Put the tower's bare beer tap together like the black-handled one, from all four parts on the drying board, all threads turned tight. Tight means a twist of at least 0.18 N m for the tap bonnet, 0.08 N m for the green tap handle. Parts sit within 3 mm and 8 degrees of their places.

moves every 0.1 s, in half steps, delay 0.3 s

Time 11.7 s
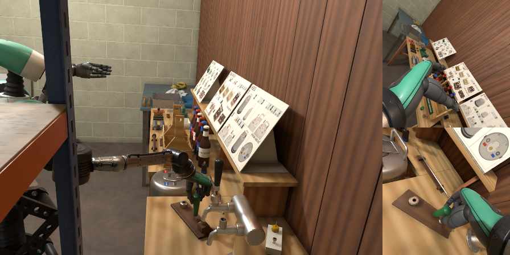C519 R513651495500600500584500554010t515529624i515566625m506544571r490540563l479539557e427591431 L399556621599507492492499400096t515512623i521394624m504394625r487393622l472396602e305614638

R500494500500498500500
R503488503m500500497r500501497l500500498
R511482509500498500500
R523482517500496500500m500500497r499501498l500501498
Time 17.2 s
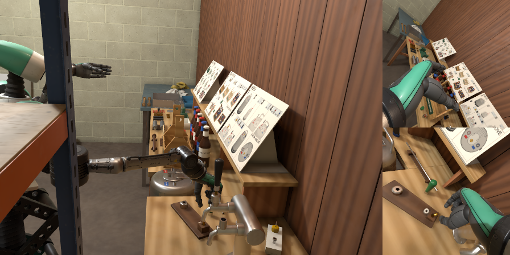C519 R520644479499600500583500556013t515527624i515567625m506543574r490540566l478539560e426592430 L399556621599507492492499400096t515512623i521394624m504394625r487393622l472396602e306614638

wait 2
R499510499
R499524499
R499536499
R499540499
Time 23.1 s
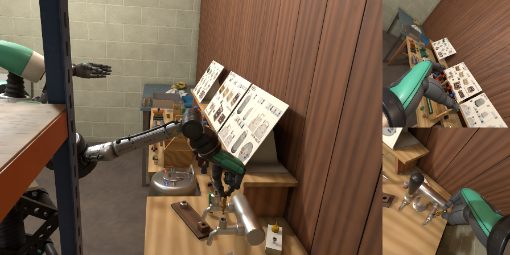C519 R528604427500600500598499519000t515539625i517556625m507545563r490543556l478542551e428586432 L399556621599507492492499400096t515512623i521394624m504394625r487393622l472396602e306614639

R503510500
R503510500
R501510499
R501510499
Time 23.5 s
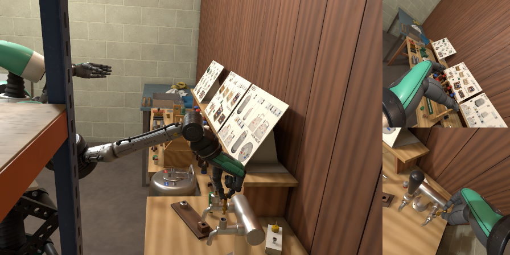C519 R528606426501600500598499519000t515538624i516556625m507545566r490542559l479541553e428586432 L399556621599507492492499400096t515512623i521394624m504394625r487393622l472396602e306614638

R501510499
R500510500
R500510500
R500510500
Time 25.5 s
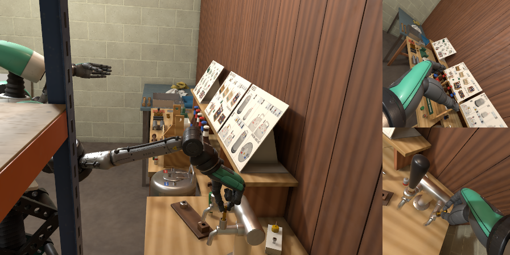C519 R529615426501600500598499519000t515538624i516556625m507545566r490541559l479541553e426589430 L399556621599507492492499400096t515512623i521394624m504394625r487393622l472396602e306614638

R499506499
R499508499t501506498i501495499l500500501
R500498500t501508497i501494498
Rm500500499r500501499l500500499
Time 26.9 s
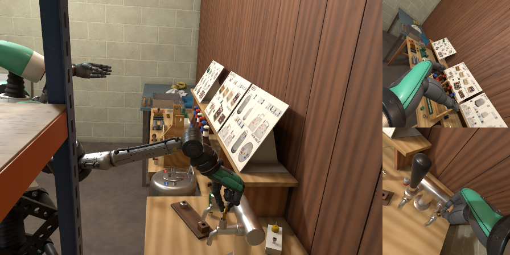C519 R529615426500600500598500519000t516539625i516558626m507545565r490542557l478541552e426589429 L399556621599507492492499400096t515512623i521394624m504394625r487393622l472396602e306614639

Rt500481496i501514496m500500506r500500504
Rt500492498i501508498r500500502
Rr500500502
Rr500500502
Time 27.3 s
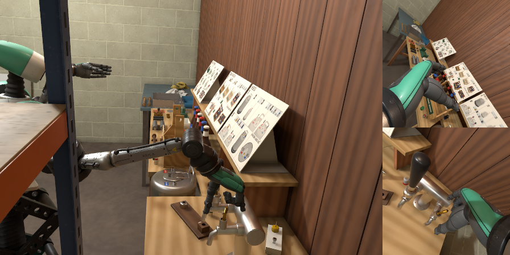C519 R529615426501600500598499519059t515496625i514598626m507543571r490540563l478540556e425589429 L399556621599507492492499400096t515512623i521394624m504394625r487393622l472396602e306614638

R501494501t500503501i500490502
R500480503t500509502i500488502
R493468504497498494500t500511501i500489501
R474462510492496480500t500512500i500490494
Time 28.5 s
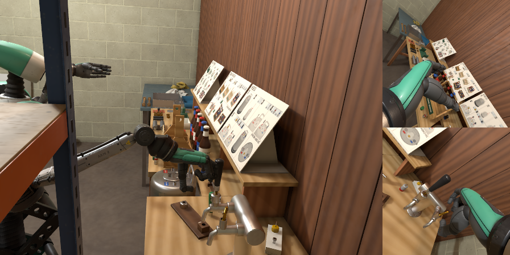C519 R511606437539591486589466532027t516516608i517573608m507543574r490541566l478539559e400600415 L399556621599507492492499400096t515512623i521394624m504394625r487393622l472396602e306615639

R508592577490494507500t500503499i500499500e531492507
R519590574488496511500t500500499i500499500e552488512
R524588570487498512500t501503499i501496499m500500499r500500499l501500499e566482519
R524590568485498513500t501502500i500501500m501500500r500501500l501500500e574478525
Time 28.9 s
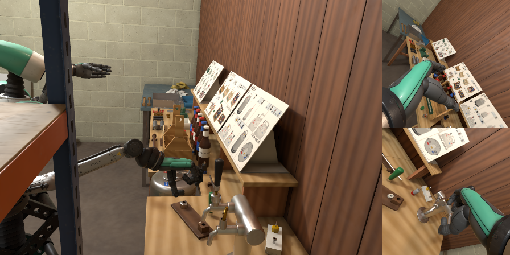C519 R507618452547587483584463540022t516519607i517570607m506543574r490540566l478539559e391604413 L399556621599507492492499400096t515512623i521394624m504394625r487393622l472396602e306615638

R525588566484498512500t500500501i500499500e578476532
R527590565482498513500t500501500i499502500m500500501r500500501e589472544
R530588565481500515500t500501500i500501500e591468555
R527584559481500515500
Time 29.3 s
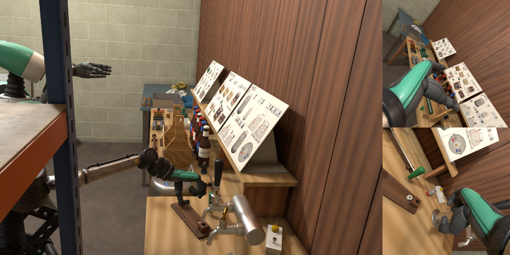C519 R512640468539589474586476545019t517522606i517569607m506543574r490540566l479540559e404601416 L399556621599507492492499400096t515512623i521394624m504394625r487393622l472396602e306615639

R526570549484500512500
R517558536487500512500
R512540525488500511500
R504522513
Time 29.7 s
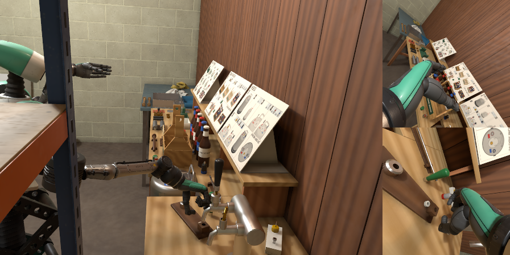C519 R517656479530588464587489547018t517523606i517570607m506543575r490540566l479539559e423595427 L399556621599507492492499400096t515512623i521394624m504394625r487393622l472396602e306614638

R501508504
R500500500500500500500
hold
hold
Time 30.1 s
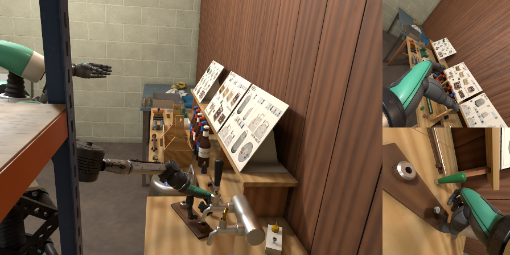C519 R520666485524587456588500548018t517523606i517570607m506543575r490540566l479539559e433592437 L399556621599507492492499400096t515512623i521394624m504394625r487393622l472396602e306614638

R500502500
R499508499
R500512497
R500512497
R501510499
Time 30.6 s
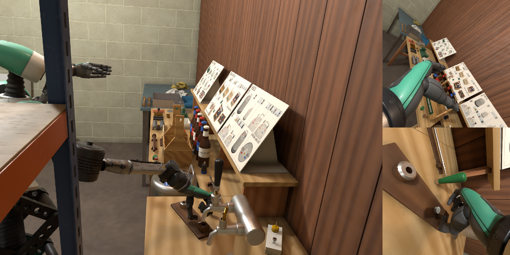C519 R520666485524587456588500548018t517523606i517570607m506543575r490540566l479539559e433592437 L399556621599507492492499400096t515512623i521394624m504394625r487393622l472396602e306614638

R500510500
R499512499
R499512499
R500510500
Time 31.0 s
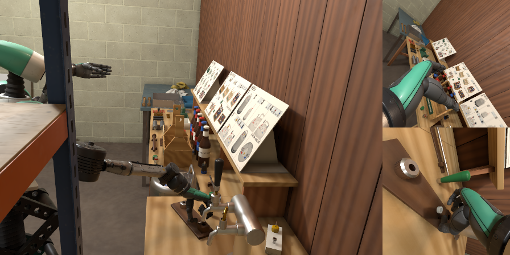C519 R520669484524587456588500547018t517523606i517570607m506543575r490540566l479539559e433592438 L399556621599507492492499400096t515512623i521394624m504394625r487393622l472396602e306614638

R500510500
R500512500
R500512500
R500510500
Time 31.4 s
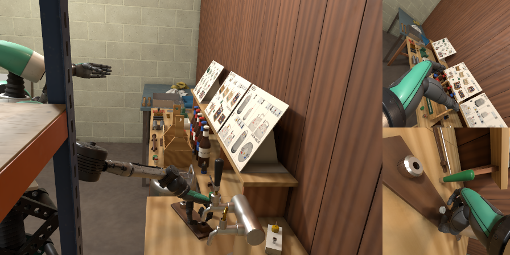C519 R520671484524587456588500548018t517523606i517570607m506543575r490540566l479539559e434592439 L399556621599507492492499400096t515512623i521394624m504394625r487393622l472396602e306614638

R499510499
R499508499
R500498500i500500501
R500498500
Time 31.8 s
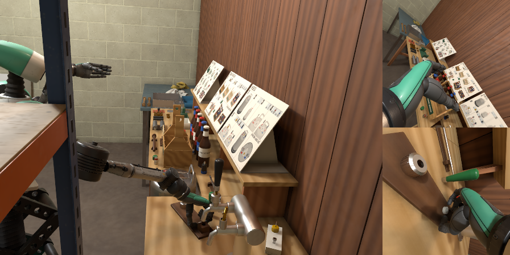C519 R520673484524587456588500547018t517523606i517570607m506543575r490540566l479539559e435593439 L399556621599507492492499400096t515512623i521394624m504394625r487393622l472396602e306614638

hold
hold
hold
hold
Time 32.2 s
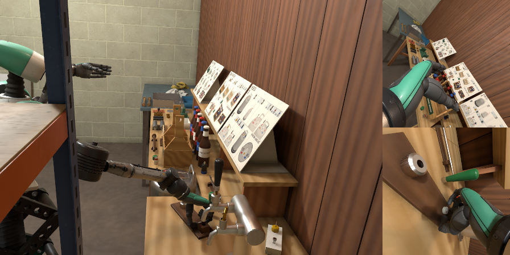C519 R520673484524587456588500547018t517523606i517570608m506543575r490540566l479539559e435593439 L399556621599507492492499400096t515512623i521394624m504394625r487393622l472396602e306615638

Rt500504500i500496500
Rt501510500i501490500
Rt501511500i502488500
Rt501508500i501495500
Rt500503500
R499502499t499495499i500498499m500500499r500500499
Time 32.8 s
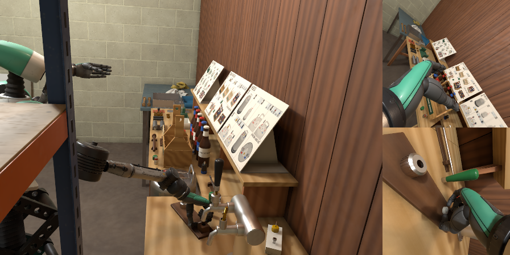C519 R520673484524587456588500547009t517530606i518564608m506543574r490540566l479539559e434593439 L399556621599507492492499400096t515512623i521394624m504394625r487393622l472396602e306614638

Rt500497498i501495497m500500497r500500497l500500497
hold
Rt501503499i501495499m500500497r500500497
Rt501504499i500497500m500500497r500500497l500500498
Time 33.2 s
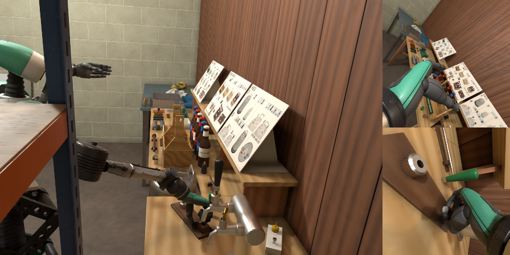C519 R520673484524587456588500547007t517530606i518562608m506543574r490540566l479539559e434593439 L399556621599507492492499400096t515512623i521394624m504394625r487393622l472396602e306614638

Ri500496500m500500497l501501498
Rm500500497r500500497l501501498
Ri501495498m500500497r499500497l500501498
R500494500m500500497l500500498
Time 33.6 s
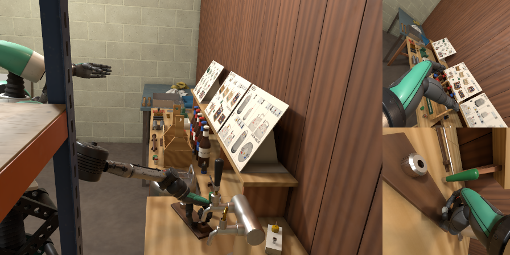C519 R520673484524587456588500548005t518531606i518560608m506543570r491540562l479540556e434593439 L399556621599507492492499400096t515512623i521394624m504394625r487393622l472396602e306614638

R500476500m500500497r500501497l500500498
R496448496504502496500t499501499m500500497r500501498l500501498
R484420482510504491500t499500500i500497499m500501499l500501499
R469404466515506487500t499499500m500501501r500501501l500500501
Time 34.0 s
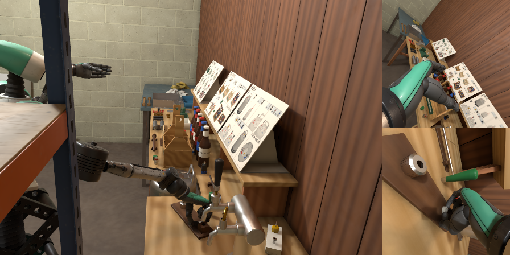C519 R520672484524587456588500548005t519531606i518560608m506543566r490540559l479541553e434593439 L399556621599507492492499400096t515512623i521394624m504394625r487393622l472396602e306614638

R453404448518506487500t499500499m500500502
R442414434519508485500t500502498i501497498m500500502
R437424422519508485500i501496498m500500501
R439428415519510485500m500500499
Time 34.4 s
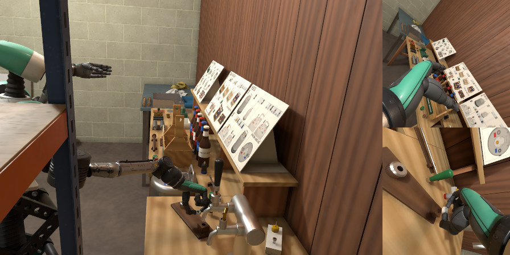C519 R515656480529588462589490545006t518530606i518560608m506544565r490541558l478541552e426594429 L399556621599507492492499400096t515512623i521394624m504394625r487393622l472396602e306614638

R447430410521512484500t500502499i501495498m500501498r499501499l500500499
R466428406519512485500r499501498
R493426403515514492500m500501498l500501498
R524426408507518499500e487498498
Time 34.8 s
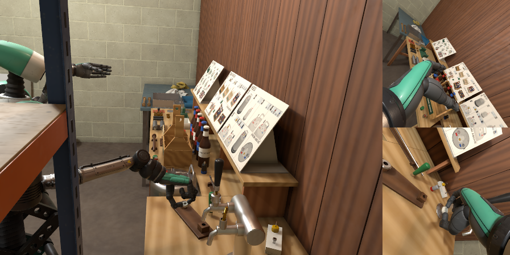C519 R503639464537589473589474536006t518531606i518560608m506544565r490541558l478541553e401599415 L399556621599507492492499400096t515512623i521394624m504394625r487393622l472396602e306615638

R552430417501520507500
R573434425492520515500
R585436433485522522500
R588442442479522525500
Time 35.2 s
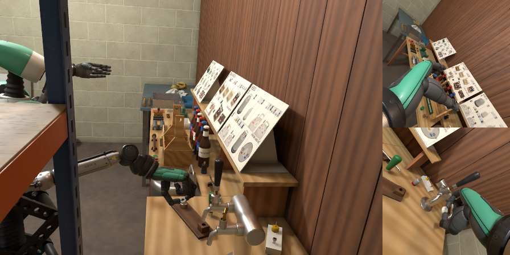C519 R503624445539589476591467524006t518531606i519560608m506545563r490542557l478542551e387601412 L399556621599507492492499400096t515512623i521394624m504394625r487393622l472396602e306615638

R584452450478522526500
R573466461476520524500
R552484474478516523500
R533494486482512516500
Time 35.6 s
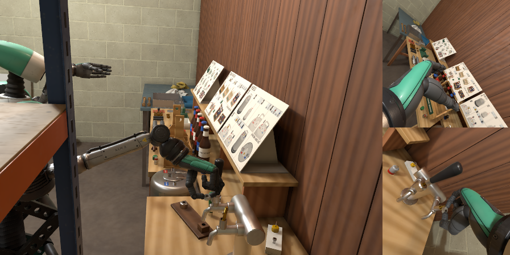C519 R519612430519591463598484512006t518531606i519560608m506545563r490542556l478542551e407594417 L399556621599507492492499400096t515512623i521394624m504394625r487393622l472396602e306615639

R516498494488506508500
Rt499501499r500501499
Rt499499500i500497498m500499501r500501500l501499501
Rm500499502r500500502l501499502
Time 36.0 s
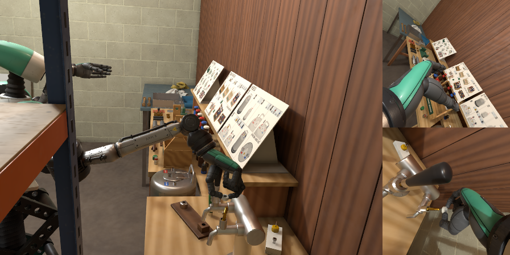C519 R529608424501587451600500503006t518531606i519560608m506545563r490542556l478542551e425589429 L399556621599507492492499400096t515512623i521394624m504394625r487393622l472396602e306615639

R500500500m500499503r500499503l501499503
Rm500500503
R500500497
R500500497
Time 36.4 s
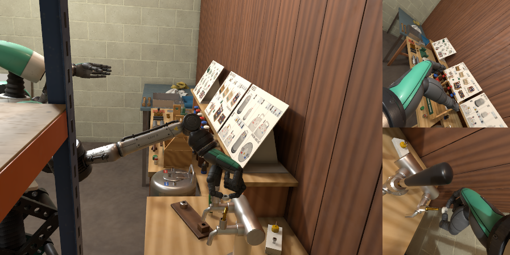C519 R529608424501586450600500503007t518530607i518559608m506544564r490543558l479541552e426589430 L399556621599507492492499400096t515512623i521394624m504394625r487393622l472396602e306615639

hold
Rt500501499m500500501r500499501
hold
hold
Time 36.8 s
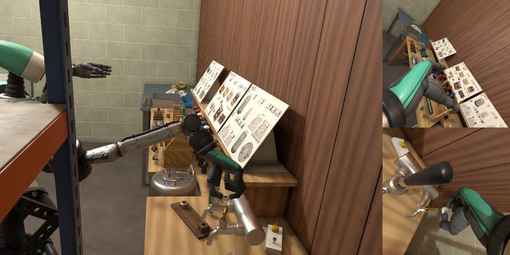C519 R529608424501586450600500503007t518529607i518559607m506544567r490542559l479541554e426589430 L399556621599507492492499400096t515512623i521394624m504394625r487393622l472396602e306615639

R501502499
R503506497
R504510499
R504510499
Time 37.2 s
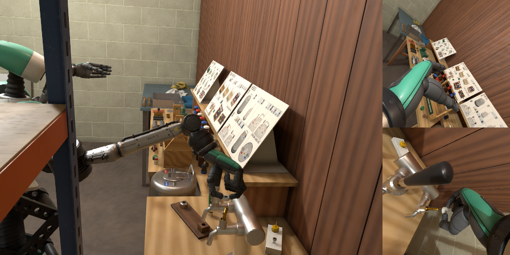C519 R529608424501586450600500503007t518530606i518559607m506544567r490541560l479541554e426589430 L399556621599507492492499400096t515512623i521394624m504394625r487393622l472396602e306615639

R503510497
R503510497
R503510497
R503510497
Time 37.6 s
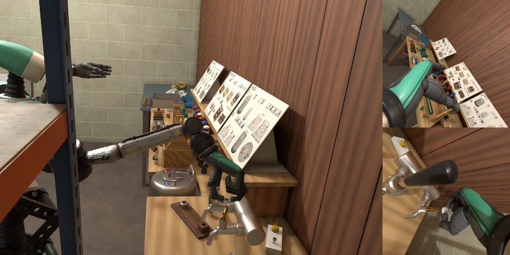C519 R530610423501586450600500503007t518530606i518559607m506544567r490541560l479541554e426589430 L399556621599507492492499400096t515512623i521394624m504394625r487393622l472396602e306615639

R501510499
R500510500
R499510501503500500500
R499508501506500500500
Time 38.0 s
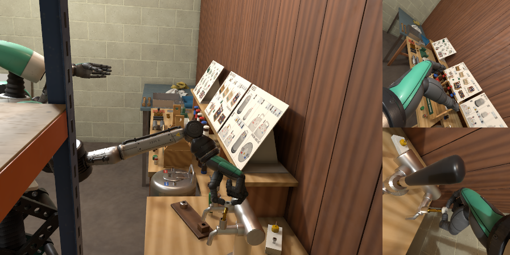C519 R531613423501586450600500503007t518530606i518559607m506544567r490541560l479541554e426589430 L399556621599507492492499400096t515512623i521394624m504394625r487393622l472396602e306615639

R497508500510500499500
R497506500513500499500
R497506500514500501500
R497506500516502499500t501502500
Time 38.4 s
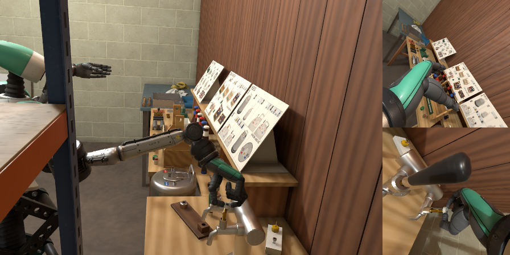C519 R530615423501588452600500503007t517530606i518559607m506544567r490541560l479541554e426589430 L399556621599507492492499400096t515512623i521394624m504394625r487393622l472396602e306615639

R496506501516502499500t500501500m500500499r500501499
R496502501517500501500
R496500501517500501500m500499500
R496502501517500501500m500500501r500500501
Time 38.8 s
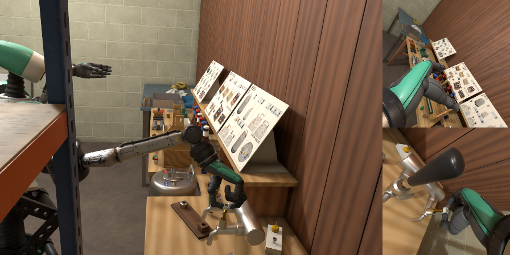C519 R530616424501592461600500502006t518530606i518559607m506544567r490541560l479541554e425590429 L399556621599507492492499400096t515512623i521394624m504394625r487393622l472396602e306615639

R497504500517500501500m500500501
R500506497518500499500
R500506497520500501500
R500506497520500501500
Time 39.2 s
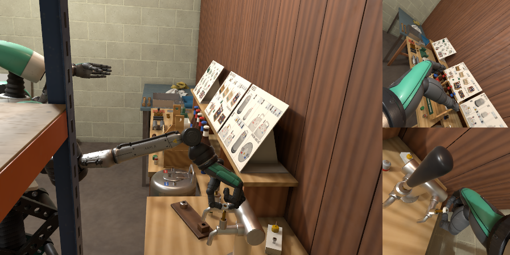C519 R529617425501596471600500502006t518530606i518559607m506544567r490542560l479541554e424590428 L399556621599507492492499400096t515512623i521394624m504394625r487393622l472396602e306615639

R500506497520500501500
R499506499520500501500
R500508500518500499500
R499508499516500499500
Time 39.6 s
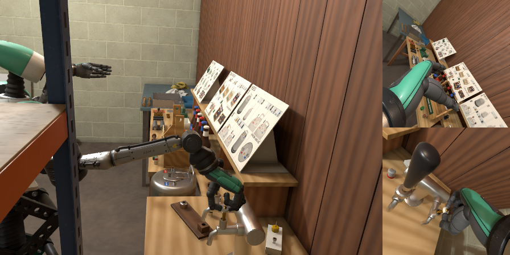C519 R529618425501599487600500502006t518530606i518559607m506544568r490542560l479541554e424590428 L399556621599507492492499400096t515512623i521394624m504394625r487393622l472396602e306615639

R499510499511500501500
R499512499
R500512500
R500510500
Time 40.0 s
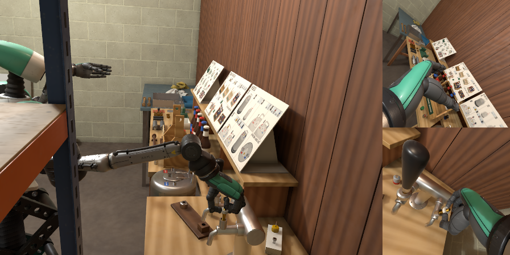C519 R529620425501600498600499503006t518530606i518559607m506544568r490542560l479541554e423590427 L399556621599507492492499400096t515512623i521394624m504394625r487393622l472396602e306615639

R500510500
R500510500
R500510500
R500512500
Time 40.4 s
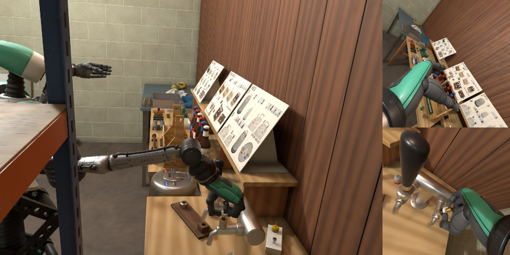C519 R529623425500600500600500502006t518530606i518559607m506544568r490542560l479541554e423590427 L399556621599507492492499400096t515512623i521394624m504394625r487393622l472396602e306615639

R500512500
R500510500
R500506500
R500498500l500499501
